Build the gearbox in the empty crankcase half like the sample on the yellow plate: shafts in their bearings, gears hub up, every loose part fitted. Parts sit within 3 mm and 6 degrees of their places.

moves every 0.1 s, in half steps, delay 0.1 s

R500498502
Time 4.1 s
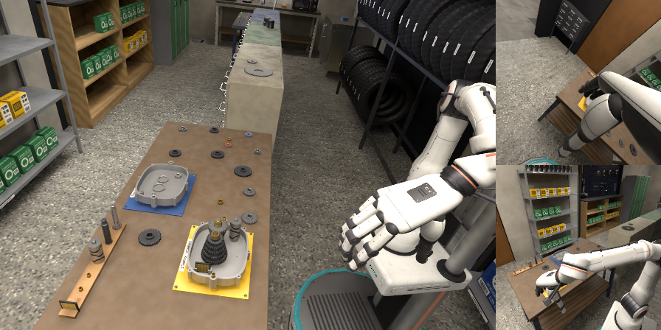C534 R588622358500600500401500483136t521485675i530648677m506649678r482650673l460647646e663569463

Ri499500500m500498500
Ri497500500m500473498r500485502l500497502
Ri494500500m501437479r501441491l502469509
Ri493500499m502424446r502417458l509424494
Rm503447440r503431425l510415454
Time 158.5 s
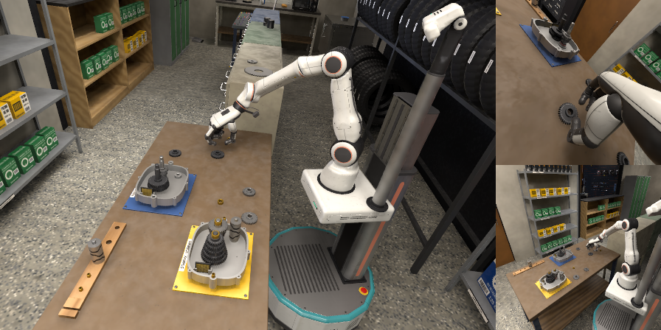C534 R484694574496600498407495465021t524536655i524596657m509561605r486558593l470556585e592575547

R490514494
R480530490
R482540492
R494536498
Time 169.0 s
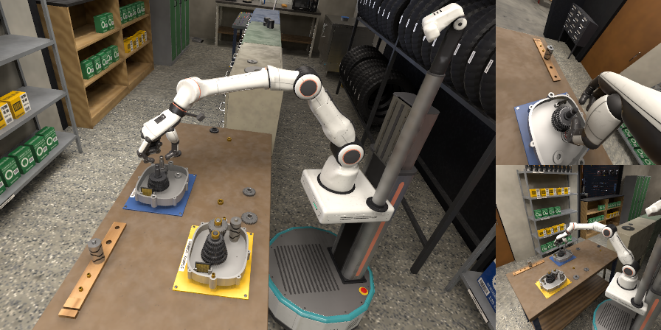C534 R437667494498600496419496442022t524536655i524597656m509562604r486557590l470556581e566587527

R604514519500478498500m500500501r500500503
R606524519500478498500l500500502
R606532519500480498500
R606536519500478498500
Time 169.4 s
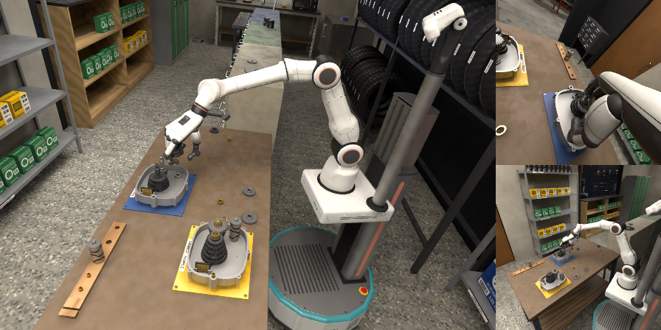C534 R460672498497600496428495430021t524536655i524597656m509562605r486557593l469556584e581578530

R604536519502478498500
R602538519500480496500
R606540519500480496500
R604540521500480496500
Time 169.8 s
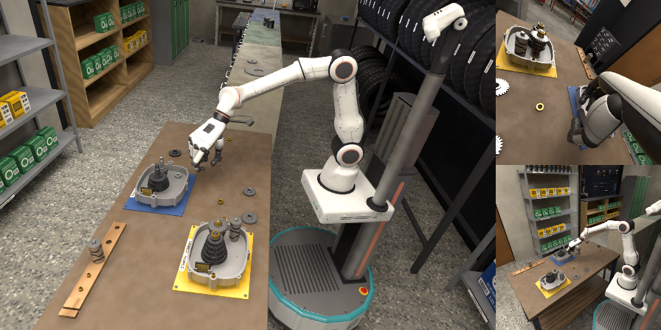C534 R482680503496600496440495420022t524536655i524597656m509562605r486557593l469556584e594573531

R604538519500478496500
R602538519500478498500
R604538519502480498500
R604536519502480496500
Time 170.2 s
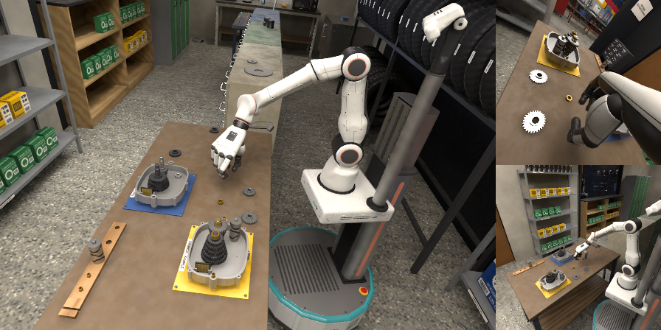C534 R505688507496600496453495412022t524536655i524597656m509562605r486557593l469556584e605570532

R594532517500480496500
R576526516500484496500
R544514510
hold
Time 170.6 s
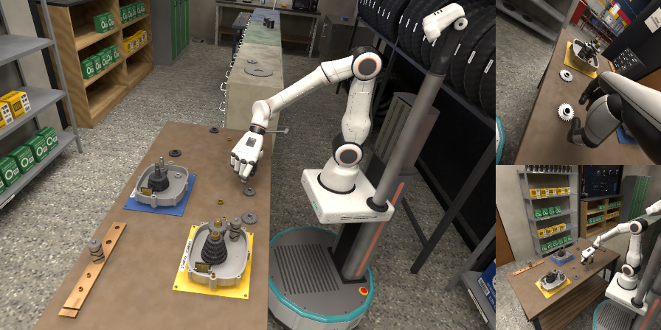C534 R521693510496600496462495407022t524536655i524597656m509562605r486557593l469556584e613569532

R502502500
hold
hold
hold
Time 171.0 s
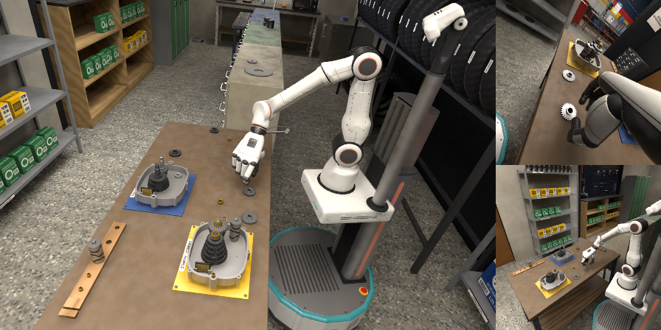C534 R521693510498600496463496407022t524536655i524597656m509562605r486557593l469556584e612569532

R500500500500498500500
R500500498t500502500i500498500
R498508490t500502499i500498499l501500500
R494518480t500502500i500498500
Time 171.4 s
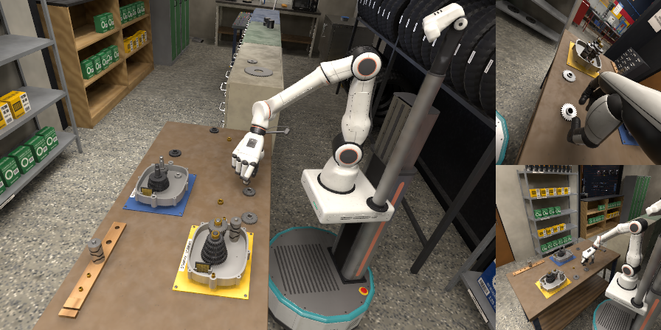C534 R521694509498600496464496407020t524538655i524596656m509562605r486557593l469556584e611569532

R494528480t500502499i500498499
R496530486t501504499i501495499m500500496r500501497l500500497
R500528494t500499500i500499500m500500501r500500501l500499500
R502524500t500499501i500501501r500500501
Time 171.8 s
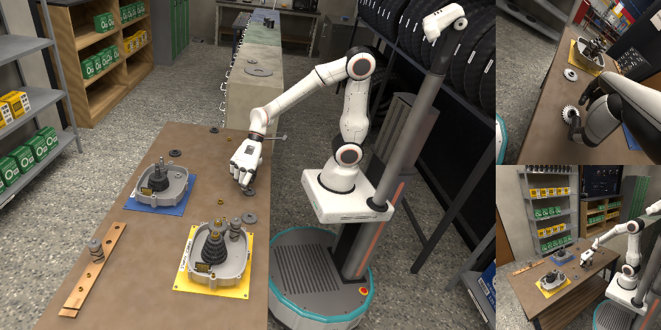C534 R519701505499600496464496407015t524541654i525592656m509561603r486557592l470556583e605570532

R502520502
R500516500
hold
hold
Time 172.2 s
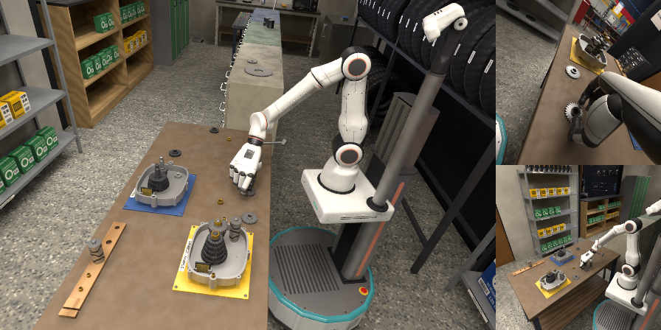C534 R519705505499600496463496407018t524539655i524595657m509561606r486557594l470555584e603570532

R502498502
hold
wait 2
R500500500
hold
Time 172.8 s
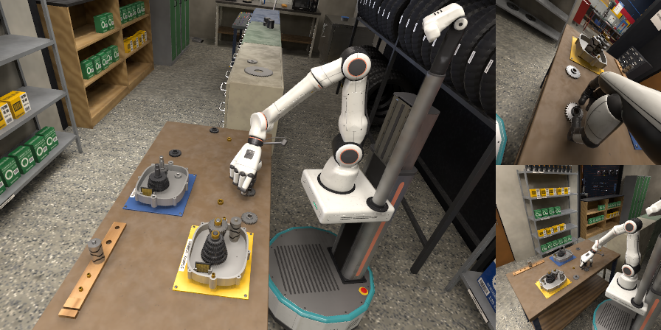C534 R519705505498600496463496407018t524539655i524595657m509561606r486557594l470555584e603570532

hold
R500498500
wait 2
Rt500505500i500495500
hold
Ri500495500
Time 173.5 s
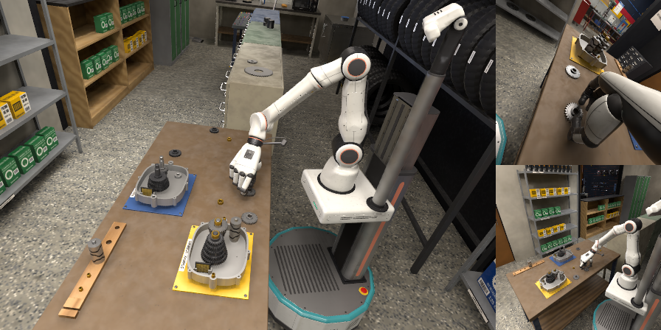C534 R519705505498600496463496407014t524541655i524592657m509561606r486557594l470555584e603570532

Rt500502500i501494500
Rt500497500
Rt500496500i501494500
Ri500494500
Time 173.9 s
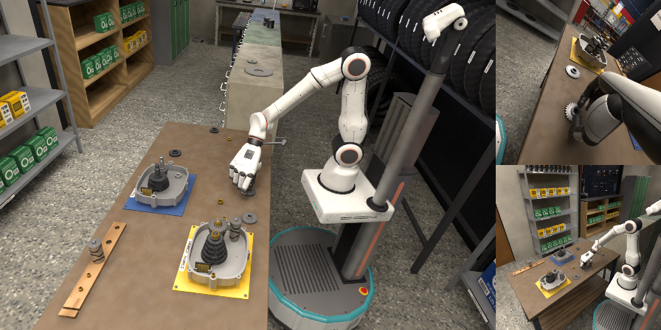C534 R519705505498600496463496407010t524542655i525586657m509561606r486557594l470555584e603570532

Ri500494500
Rt500504499i500498498m500500499
Rt501507498i501498497m500500497r500501498l501501498
Rt501508499i501497498m500500496r500501497l501501497
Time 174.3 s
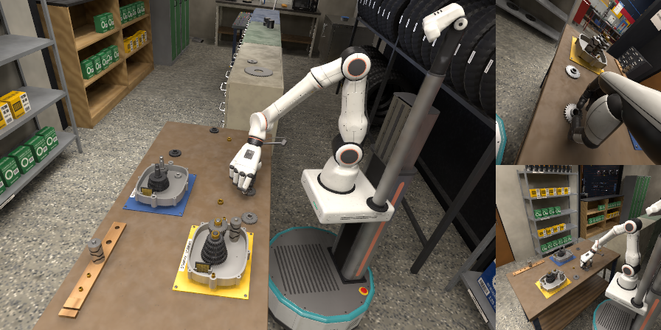C534 R519705505498600496463496407009t524541654i526582656m509561605r486557593l470555584e603570532

Rm500500496r500501496
Ri500495499m500500497l500500498
Rt500506498m500501497r499501497l500500498
Ri501494497m500501497r499501497l500501497
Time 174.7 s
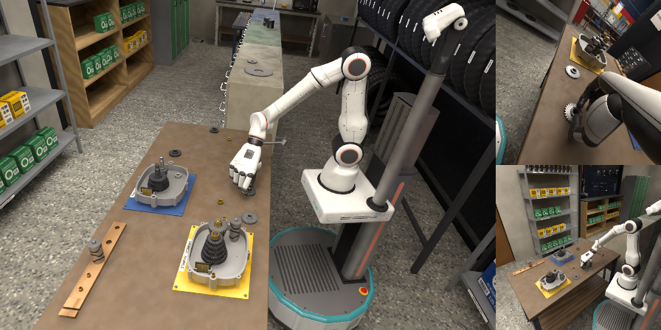C534 R519704505498600496463496407007t524543655i526582657m509562600r486558589l470556581e603570532

Rt501507497
hold
R500498500t501509497i501493497m500500498r500500498l501500498
R500490500
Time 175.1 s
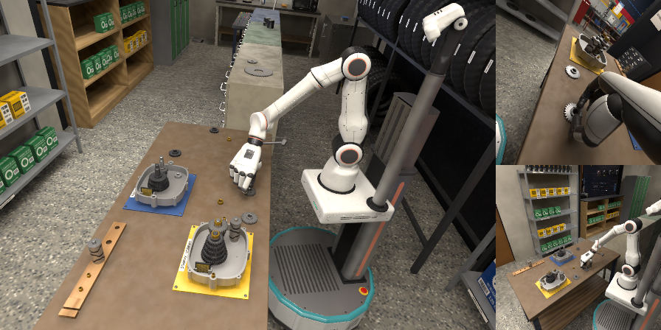C534 R519704505498600496464496407008t524544655i526582657m509563597r486558586l470557578e603570532

R494480500500502500500t501511496i502491496m500500497r500501498
R488472500500504500500i502489495r500501498l500501499
R480468500500506500500
R472464502500508500500t501512495i502488494m500500498r500501498l500501498
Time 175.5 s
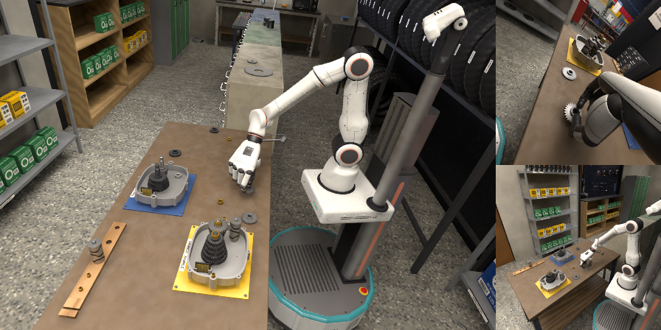C534 R516699505498600496461496408007t525544655i525583658m509563594r486559584l469558576e605570532

R464460502500508500500
R456458500500510500500t501513494i503487493m500501498r500501498
R448458500500512500500
R440456500500514500500t501515494i503486492m500501498r499501498l500500499
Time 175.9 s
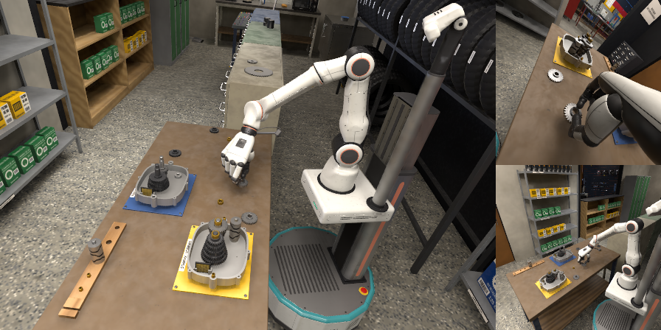C534 R507690505498600496454496411008t525544655i526583658m509563592r486560582l469558575e605570532

R432452500500516502500
R426452500500518502500t501515493i502485491m500500498r500501498l500501498
R418450502500520502500
R412448502500522502500
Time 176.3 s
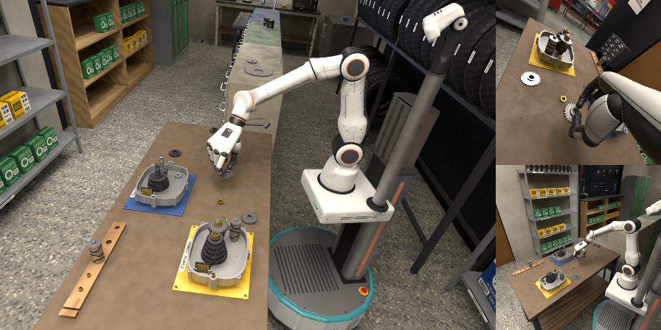C534 R490680506498600497442496419008t524544656i526583658m509564590r486561580l468559573e599571532

R412450500500522502500
R410454501500522502500
R406456503500522504500
R406460503500522504500
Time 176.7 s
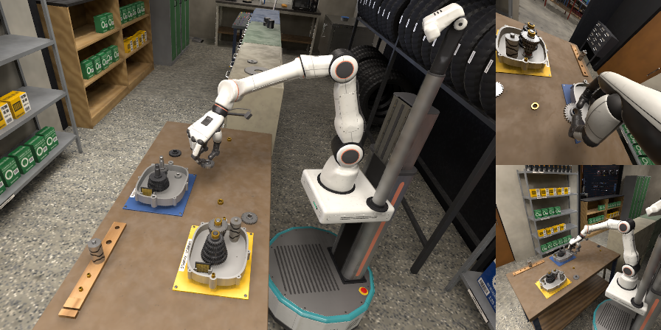C534 R469670506498600497429497429008t524544656i526583658m509564590r486561580l469559572e589574531

R406462501500524504500
R406468501502524504500
R402472501502524504500
R400480503500524504500
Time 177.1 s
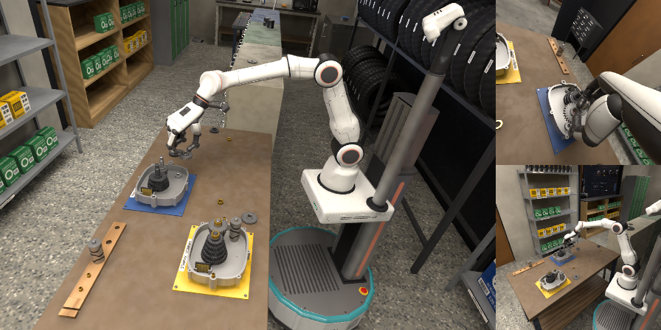C534 R448664506498600498418497443008t524544656i526583658m509564590r486561580l469559572e576581530

R406494503500522504500
R420508500500518504500
R446510500500514506500
R478504502
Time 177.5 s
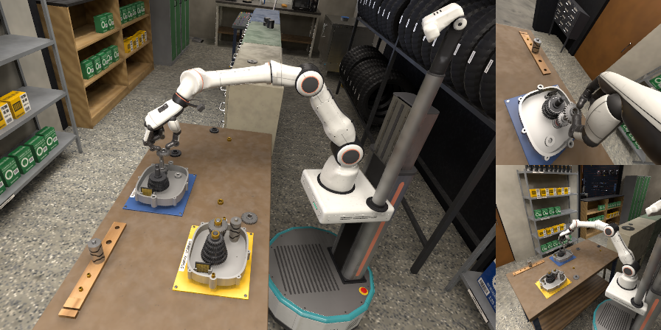C534 R430665506498600498411497455008t524544656i526583658m509564590r486561580l469559572e563590529

hold
hold
R502498500
hold
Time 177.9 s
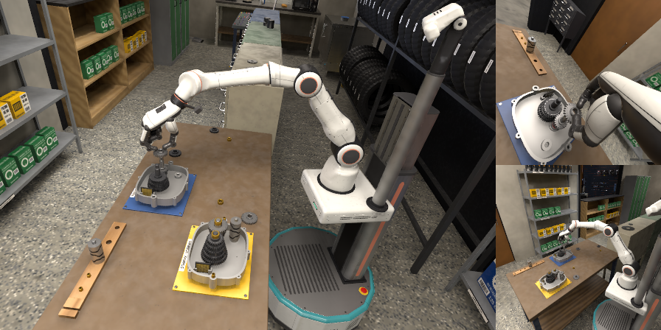C534 R430665506496600498410495456008t524544656i526583658m509564590r486561580l469559572e563589529

hold
R504504502
R506512502
R504516502
R502514500
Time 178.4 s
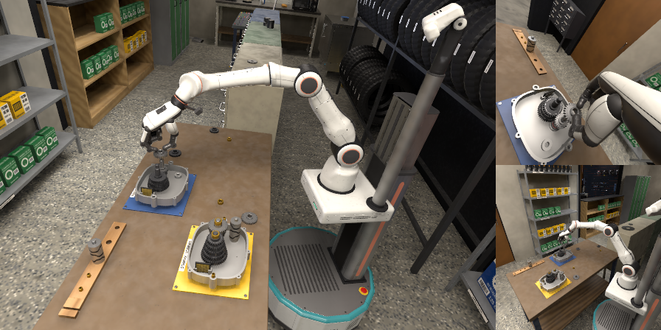C534 R430667506496600498411495456008t524544656i526583658m509564590r486561580l469559572e563589529

R502516500
R504522500
R502530502
R500532502
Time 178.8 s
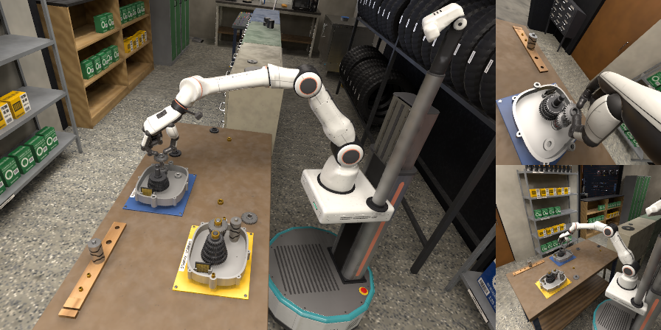C534 R430672506496600498411495456008t524544656i526583658m509564590r486561580l469559572e562590529

R502530500
R502526500
R502520500
R502514500
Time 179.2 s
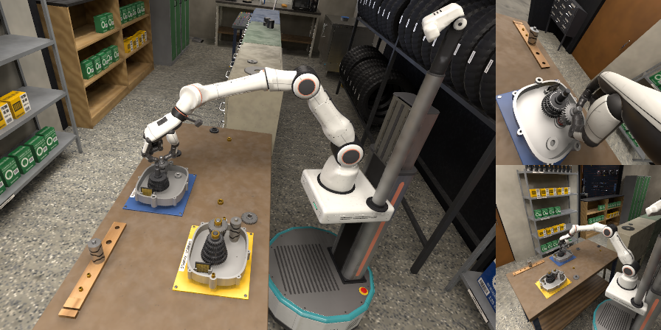C534 R430679506496600498410495456008t524544655i526583658m509564590r486561580l469559572e561591529

hold
R502500500
Ri502486492m500500499r499500499
hold
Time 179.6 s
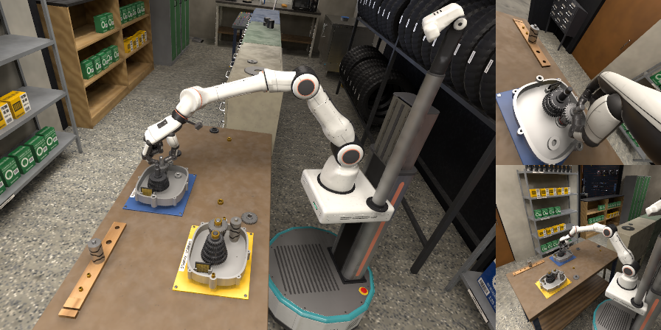C534 R430680506496600498410495456008t524544655i526583658m509564590r486561580l469559572e561591529

hold
hold
Rt501508497i502492497
R502498502t500500501i500499500
Rt500499500i500501500
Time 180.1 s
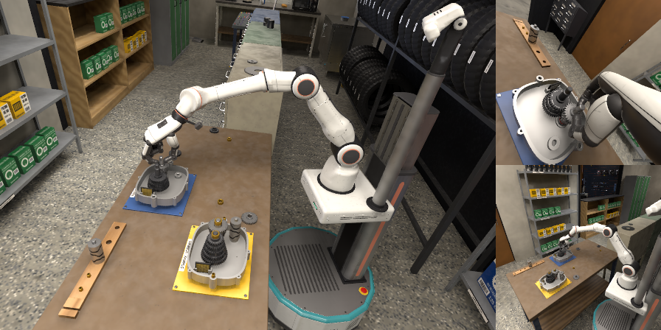C534 R430680507496600498411495456008t525544656i526582658m509564589r485561579l468559572e561591529

R502494500t500498500i500502500
R502486500t500497500i500503500
R502476500t500495499i499508499m500499505r500498503l501498503
R502464502t499490501i498512499m500499508r500499505
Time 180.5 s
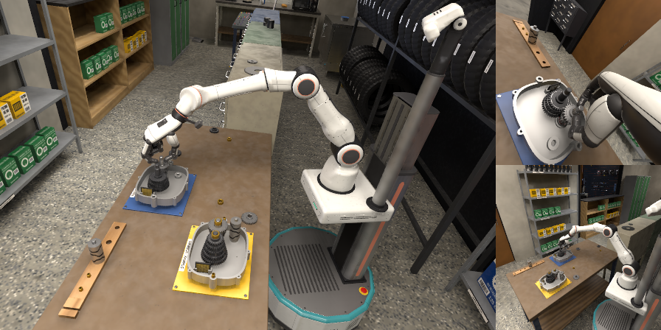C534 R430678506496600498410495456013t524541655i525586657m509563590r485560580l468559573e562591529

R502454506t499494500m500499508r501496507l501497508
R504458524t499499500m500500509r500498509l500499505
R504470546t500502499m500500508r500499506l501499504
R504494568m500500506r500501505l501500502
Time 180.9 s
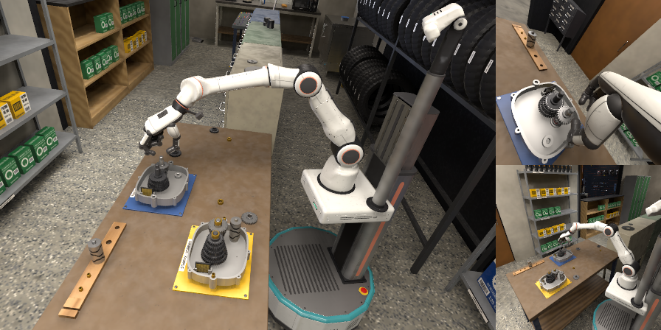C534 R430670512495600498410495456022t523536655i524596657m509562602r486557590l469556580e563589531

R506516582r500500503l501500502
R509534590r500500503l500500502
R509538590m500500501l500500503
R507540590
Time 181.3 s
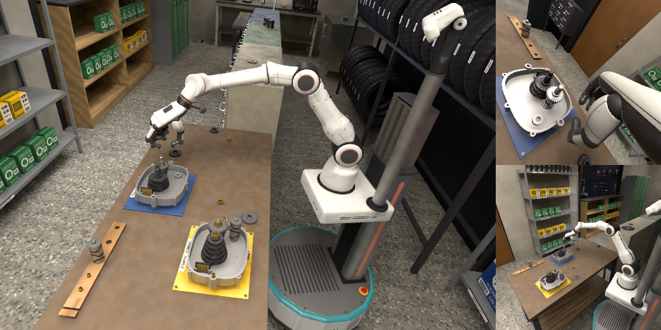C534 R432676530495600498411495456022t524536655i524596657m509562605r486557594l469556583e563590538

R507540592
R507542590l501499501
R508540588
R509542590
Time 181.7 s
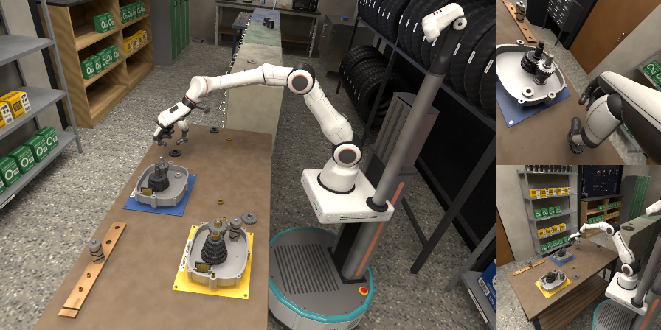C534 R433685551496600498411495456022t524536655i524596657m509562605r486557594l470555585e560594546

R506538588
R506534578
R506524562
R504510536
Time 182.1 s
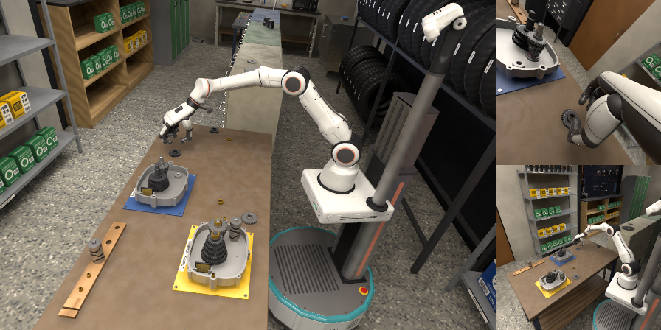C534 R434693568496600498411495456022t524536655i524596657m509562605r486557594l470555585e558599554

R502502512
hold
hold
hold
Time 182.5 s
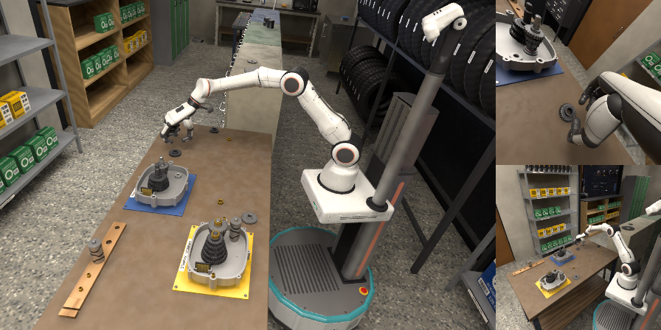C534 R434694570496600498410495456022t524536655i524596657m509562605r486557594l470555585e557600554

hold
R504496496
hold
hold
hold
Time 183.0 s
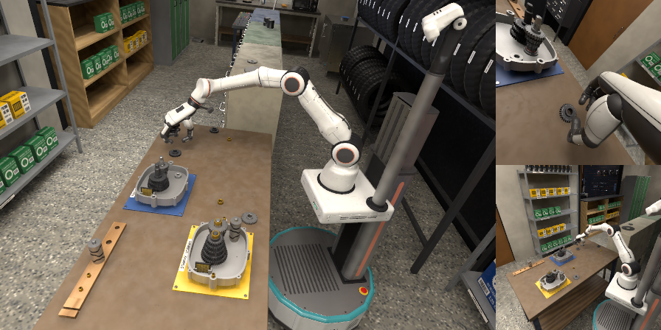C534 R434693569496600498410495456022t524536655i524596657m509562605r486557594l470555585e558599554

R492508494
R482520490
R482530490
R490532494
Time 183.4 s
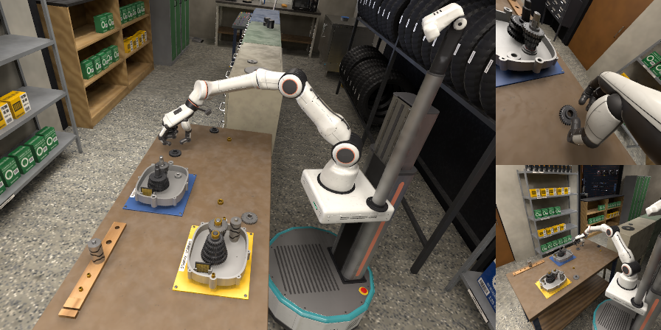C534 R431698568496600498410496456022t524536655i524596657m509562605r486557594l470555585e554603554

R498528496
R502524498
R502518498
R502514500
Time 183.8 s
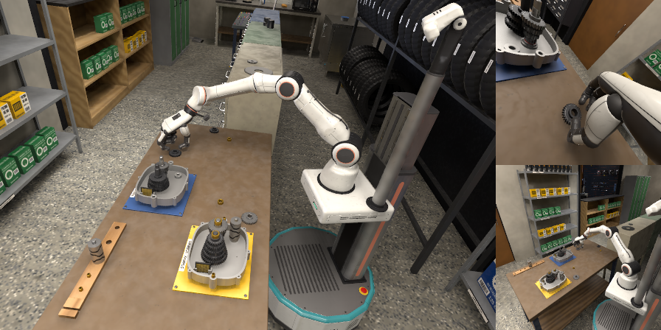C534 R431704567496600498410495456022t524536655i524596657m509562605r486557594l470555585e553605555

R502506500500500500500
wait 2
Rt500503500i500497500
Rt501505500i501495500
Ri501494500
